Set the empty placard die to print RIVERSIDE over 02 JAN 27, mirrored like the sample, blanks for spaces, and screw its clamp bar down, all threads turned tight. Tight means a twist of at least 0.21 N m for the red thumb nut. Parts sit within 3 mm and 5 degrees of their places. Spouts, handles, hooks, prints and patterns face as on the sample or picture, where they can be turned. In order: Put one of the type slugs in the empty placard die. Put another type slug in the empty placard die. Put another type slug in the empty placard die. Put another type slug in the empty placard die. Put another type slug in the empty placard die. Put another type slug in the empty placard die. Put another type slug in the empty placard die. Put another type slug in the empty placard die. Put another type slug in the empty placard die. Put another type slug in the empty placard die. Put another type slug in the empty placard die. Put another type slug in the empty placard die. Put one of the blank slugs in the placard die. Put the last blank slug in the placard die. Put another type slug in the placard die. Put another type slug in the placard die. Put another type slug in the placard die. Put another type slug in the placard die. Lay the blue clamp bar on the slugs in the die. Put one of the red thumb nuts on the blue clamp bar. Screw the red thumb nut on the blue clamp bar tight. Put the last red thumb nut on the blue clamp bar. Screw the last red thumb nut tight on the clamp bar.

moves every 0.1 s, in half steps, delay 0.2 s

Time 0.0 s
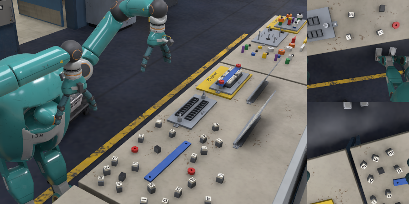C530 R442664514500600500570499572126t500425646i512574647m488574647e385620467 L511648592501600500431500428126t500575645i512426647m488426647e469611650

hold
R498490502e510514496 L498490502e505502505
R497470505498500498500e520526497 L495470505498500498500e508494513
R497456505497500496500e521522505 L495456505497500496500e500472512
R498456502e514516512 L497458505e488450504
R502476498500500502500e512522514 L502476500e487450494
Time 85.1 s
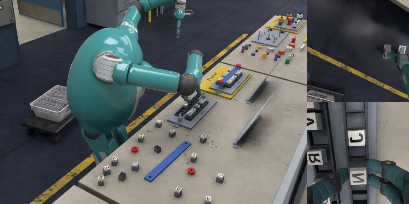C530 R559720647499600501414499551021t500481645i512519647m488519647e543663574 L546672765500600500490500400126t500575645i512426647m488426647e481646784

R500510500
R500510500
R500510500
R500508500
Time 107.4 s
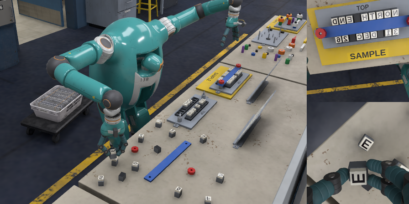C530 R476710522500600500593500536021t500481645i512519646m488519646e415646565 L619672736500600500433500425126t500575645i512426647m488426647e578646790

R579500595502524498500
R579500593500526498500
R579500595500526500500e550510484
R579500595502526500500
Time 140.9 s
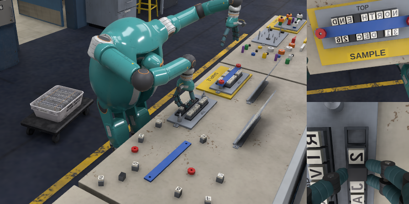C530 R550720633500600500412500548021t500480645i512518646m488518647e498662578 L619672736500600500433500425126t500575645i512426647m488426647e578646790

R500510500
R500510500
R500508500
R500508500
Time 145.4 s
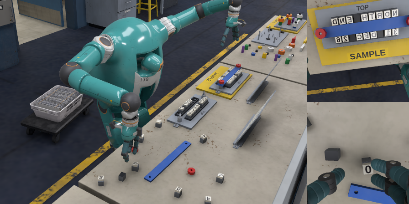C530 R489712515500600500532499595035t500474646i512526647m488525647e429650561 L619672736500600500433500425126t500575645i512426647m488426647e578646790

R491532479
R497516494498500502500
hold
hold
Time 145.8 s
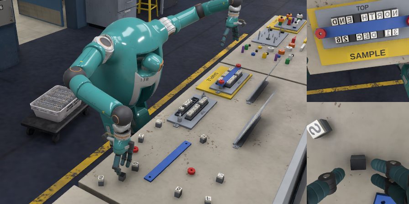C530 R484718506500600501537499593035t500474646i512526647m488525647e432654560 L619672736500600500433500425126t500575645i512426647m488426647e578646790

hold
R502516502e500498502
R502532502500502498500
R504538501
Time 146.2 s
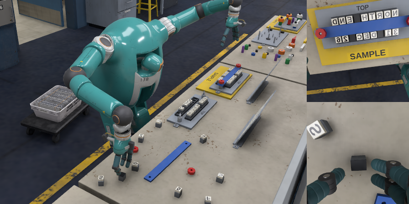C530 R484719506500600500537500593035t500474646i512526647m488525647e432654560 L619672736500600500433500425126t500575645i512426647m488426647e578646790

R502538502
R500522500
hold
hold
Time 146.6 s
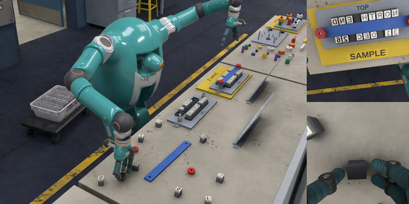C530 R485726507500600500537500593035t500474646i512526647m488525647e433657560 L619672736500600500433500425126t500575645i512426647m488426647e578646790

hold
Rt500505500i500495500m500494500
Rt500506500
Rt500506500i500495500m500494500
Rt500506500i500494500m500493500
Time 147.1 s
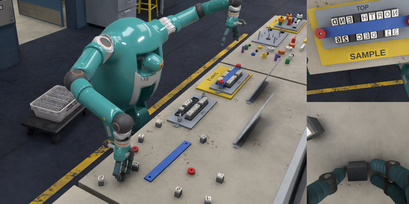C530 R484727507500600500538500593030t500476646i512523647m488523647e433657560 L619672736500600500433500425126t500575645i512426647m488426647e578646790

Rt500501500i500495500m500498500
Rt500502499i500499499m500497499
Rt500506498i500497499m500495498
Rt500510496i500495498m500493497
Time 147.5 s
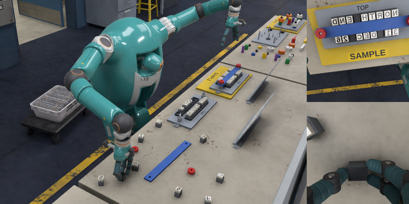C530 R484726507500600500538500593023t500479646i512519647m488519648e433657560 L619672736500600500433500425126t500575645i512426647m488426647e578646790

Rt500512496i500493498m500492497
Rt500511496
R500496500m500491497
R500478500t500510497
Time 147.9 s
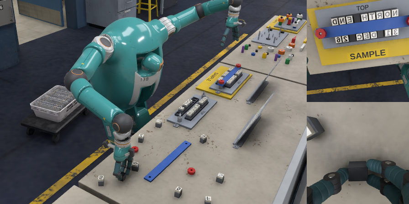C530 R484727506500600500538500593021t500481645i512519647m488519647e433657560 L619672736500600500433500425126t500575645i512426647m488426647e578646790

R502456502
R510434515
R520424535500498502500
R534436564500492500500
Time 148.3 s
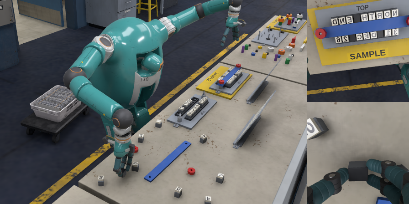C530 R485720507501600500538500593021t500481646i512519647m488519647e432655560 L619672736500600500433500425126t500575645i512426647m488426647e578646790

R550460592500486500500
R557482607500480500500e492482503
R561494610502472500500e506490499
R561500612502466500500e514496498
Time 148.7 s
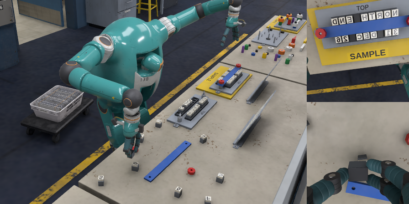C530 R493708523500600499530501595021t500481646i512519647m488519647e429649561 L619672736500600500433500425126t500575645i512426647m488426647e578646790

R562504614502462500500
R561498610502462500500
R561502612502462500500
R561500612502462500500
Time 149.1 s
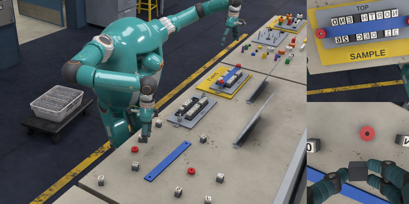C530 R506708547500600499505501600021t500481646i512519647m488519647e431648561 L619672736500600500433500425126t500575645i512426647m488426647e578645790

R561498612502462500500
R561498610502462500500e576508497
R561500612502462500500e585508501
R559500612502462500500e592512508
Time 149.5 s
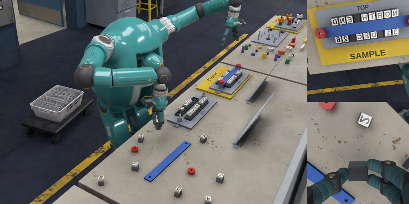C530 R519708572500600500477500597021t500481646i512519647m488519647e443651559 L619672736500600500433500425126t500575645i512426647m488426647e578645790

R561498610502462500500e597512516
R561502612502462500500e603512525
R561502612500462500500e606510533
R559498610500462500500e605506541
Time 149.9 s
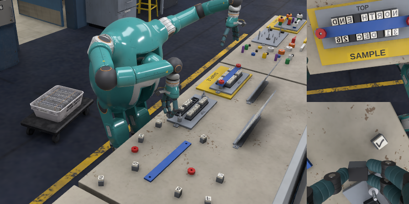C530 R532708596500600501450499586021t500481646i512519647m488519647e463653561 L619672736500600500433500425126t500575645i512426647m488426647e578646790

R559500610502462500500e602506549
R561498610502462500500
R561500612500464500500
R561504612500470500500
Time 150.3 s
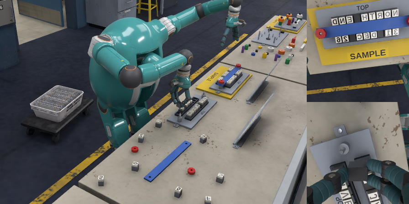C530 R545708620499600500427499568021t500481646i512519647m488519647e486655570 L619672736500600500433500425126t500575645i512426647m488426647e578646790

R559506608502476498500
R551522595502484498500
R540540575500492498500
R523548543
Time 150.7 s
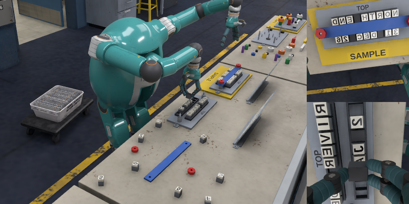C530 R558709644499600500414499551021t500481646i512519647m488519647e507655586 L619672736500600500433500425126t500575645i512426647m488426647e578646790

R508544515
R500528500502500500500
hold
hold
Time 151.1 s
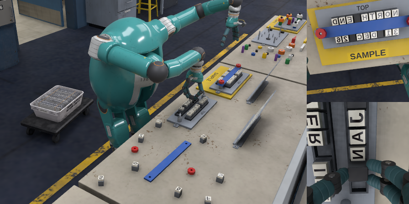C530 R562719652499600500413499550021t500481646i512519647m488519647e514660596 L619672736500600500433500425126t500575645i512426647m488426647e578646790

hold
R500500500
R500502500
R500506500500498498500
R500508502i500492497
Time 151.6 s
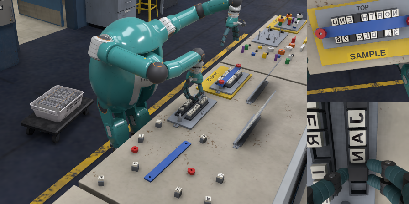C530 R562719652499600501413499550021t500481646i512519647m488519647e513661595 L619672736500600500433500425126t500575645i512426647m488426647e578646790

R500508500
R500510500
R500510500
R500510500
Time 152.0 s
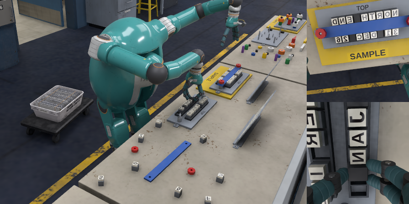C530 R562721652500600500413500549021t500481646i512519646m488519647e513662595 L619672736500600500433500425126t500575645i512426647m488426647e578646790

R500510500
R500508500
R500506500
hold
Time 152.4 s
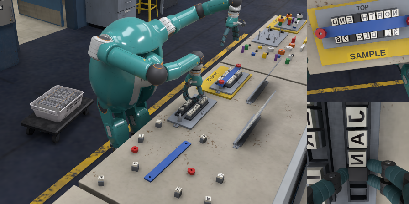C530 R562723652500600500413500549021t500481646i512519646m488519647e513663595 L619672736500600500433500425126t500575645i512426647m488426647e578646790

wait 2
Rt500505498i500496499m500496499
Rt500501500i500499500m500499500
Rt500498500i500502500m500501500
Rt500497500i500503500m500503500
Rt500496500i500504500m500504500
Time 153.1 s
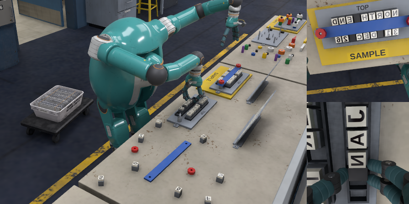C530 R562724652500600500413500549022t500480646i512520647m488519647e513664596 L619672736500600500433500425126t500575645i512426647m488426647e578646790

Rt500496500i500504500m500505500
Ri500502500
hold
Rm500500499
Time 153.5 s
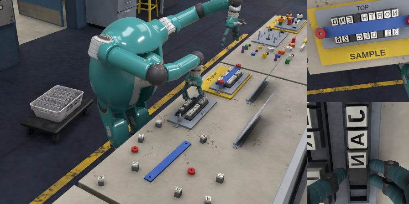C530 R562724652500600500413500549031t500476646i512524647m488523647e513664595 L619672736500600500433500425126t500575645i512426647m488426647e578646790

hold
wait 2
R500488500
R500470500e502474498
R492454489500504500500t500499499i500501500m500501500
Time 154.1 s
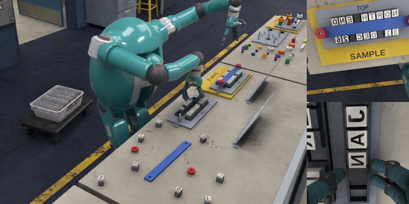C530 R562724652500600500413500549033t500474646i512524647m488524646e513664595 L619672736500600500433500425126t500575645i512426647m488426647e578646790

R477446469500510500500
R462452449500528500500t500499500
R449470433500554500500
R449488431500574500500
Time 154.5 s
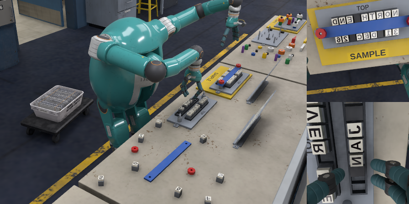C530 R559714648500600500416500554034t500474645i512525647m488525646e511658592 L619672736500600500433500425126t500575645i512426647m488426647e578646790

R455496442500582502500
R462498451500584502500
R467500454498584500500
R467500454498586500500
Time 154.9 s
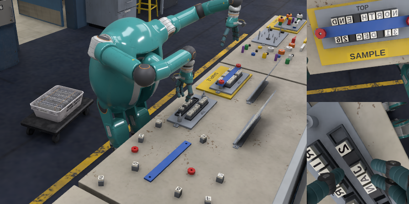C530 R549711634500600501456500590035t500473646i512525647m488525646e500657579 L619672736500600500433500425126t500575645i512426647m488426647e578646790

R465502455500586502500e455496468
R465502455500584502500
R467500454500584500500
R467500454500586500500
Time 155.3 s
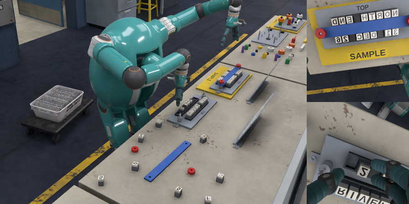C530 R541711624500600500518500598035t500473646i512525647m488525646e490657572 L619672736500600500433500425126t500575645i512426647m488426647e578646790

R465500455500584500500
R465500455498584500500
R467500454498584500500
R467500454500584500500e447490482
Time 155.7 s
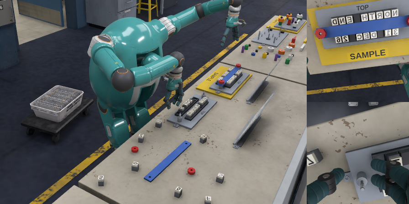C530 R534711615500600500573499568035t500473646i512525647m488525646e479657566 L619672736500600500433500425126t500575645i512426647m488426647e578646790

R465500457500584500500
R465500457500584500500
R467500454500584500500
R467500454500586500500
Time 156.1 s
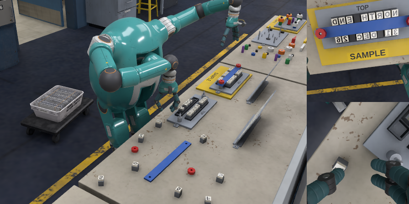C530 R527711605500600500599500512035t500473646i512525647m488525646e467655562 L619672736500600500433500425126t500575645i512426647m488426647e578646790

R465500455500584500500
R465500455500584502500
R467500454500584500500e447484498
R467500454498584500500
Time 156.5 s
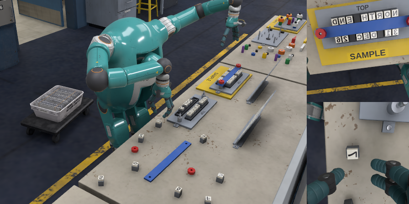C530 R519711595500600500587500451035t500473646i512525647m488525646e454654559 L619672736500600500433500425126t500575645i512426647m488426647e578646790

R465500457498584500500
R465500455500584500500
R462500451500584500500
R457508444500580500500
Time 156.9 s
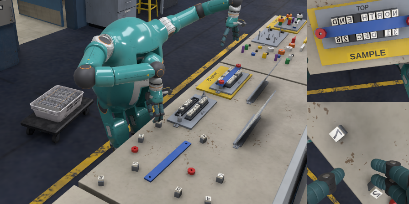C530 R512711585500600500541500409035t500473646i512525647m488525646e443651559 L619672736500600500433500425126t500575645i512426647m488426647e578646790

R450518435500576500500
R455526442498558500500
R470534462498532500500
R487532482500512500500
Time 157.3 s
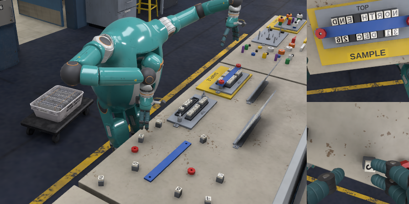C530 R502713572500600500484501401035t500473646i512525647m488525646e430649561 L619672736500600500433500425126t500575645i512426647m488426647e578646790

hold
R500504498
hold
hold
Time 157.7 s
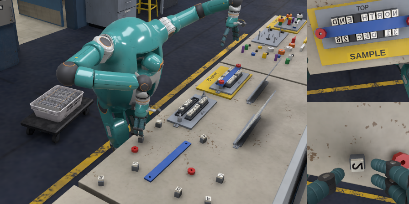C530 R500718569500600500475500403035t500473646i512525647m488525646e425650562 L619672736500600500433500425126t500575645i512426647m488426647e578646790

R500514500
R502530500
R502538502e508510497
R502532502
R500520500
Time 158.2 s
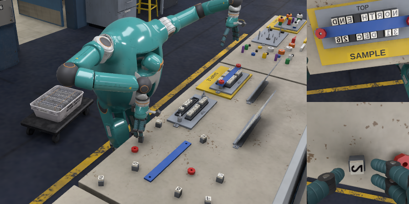C530 R499722568500600500475500403035t500473646i512525647m488525646e426652561 L619672736500600500433500425126t500575645i512426647m488426647e578646790

hold
hold
hold
Rt500505500i500495500m500495500
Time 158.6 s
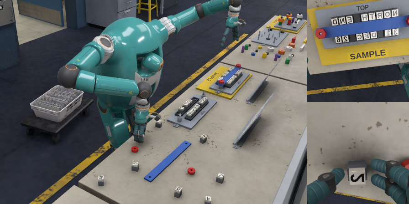C530 R500726569500600500475500403035t500473646i512525647m488525646e427653561 L619672736500600500433500425126t500575645i512426647m488426647e578646790

hold
Rt500505500i500495500m500495500
Rt500505500i500495500m500495500
Rt500505500i500495500m500495500
R500496500t500501500i500499500m500499500
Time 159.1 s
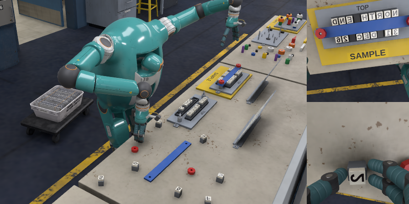C530 R500726569500600500475500403026t500478646i512521647m488521646e426653561 L619672736500600500433500425126t500575645i512426647m488426647e578646790

R500480500t500504498i500497499m500498499
R502458502t500508497i500495498m500495498
R508438511500496500500t500510496i500493497m500493497
R518428524500490500500
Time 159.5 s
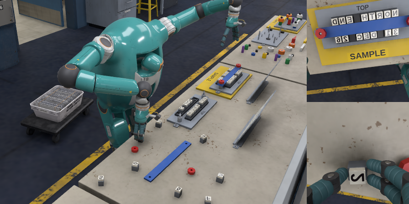C530 R500724568500600500475500403023t500479646i512519647m488519647e426652561 L619672736500600500433500425126t500575645i512426647m488426647e578646790

R535438545500468500500t500510497i500492498m500493498
R548456564500444502500
R550478565500428502500
R545492558500422500500
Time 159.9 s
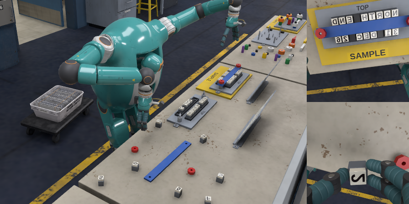C530 R504711574501600500486500401021t500480645i512519646m488519646e430648561 L619672736500600500433500425126t500575645i512426647m488426647e578646790

R540500553502420500500e558508497
R536500549502418500500
R535500547500418500500
R535502547500418500500
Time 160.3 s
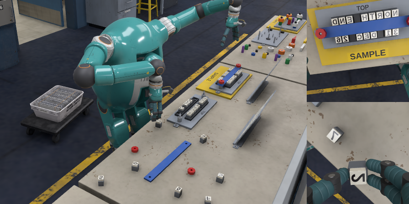C530 R513708587500600500542500409021t500481645i512519647m488519646e444650559 L619672736500600500433500425126t500575645i512426647m488426647e578646790

R537500547500420500500
R537500547502418500500
R535500547502418500500
R535498547500418500500
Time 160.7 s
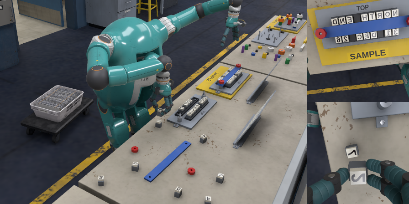C530 R521708597500600499587500450021t500481645i512519647m488519646e457653560 L619672736500600500433500425126t500575645i512426647m488426647e578645790

R536500549500418500500
R535500547500420500500
R535500547500420498500
R535500547500418498500e556498520
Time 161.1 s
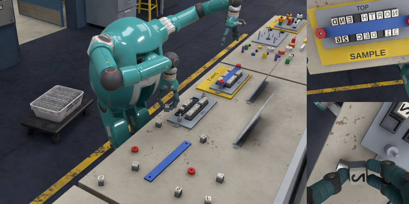C530 R529708608500600500600500510021t500481645i512519647m488519646e470655563 L619672736500600500433500425126t500575645i512426647m488426647e578645790

R535500547500418500500e556496524
R536500549500418500500
R536498549502418500500
R533500548502418500500
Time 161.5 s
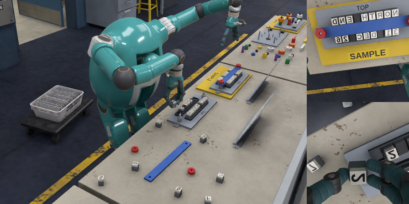C530 R537708618501600499576500565021t500481645i512519647m488519646e482655567 L619672736500600500433500425126t500575645i512426647m488426647e578646790

R535500545500418500500
R537500547500418498500
R536500549500418498500
R535498547500418500500
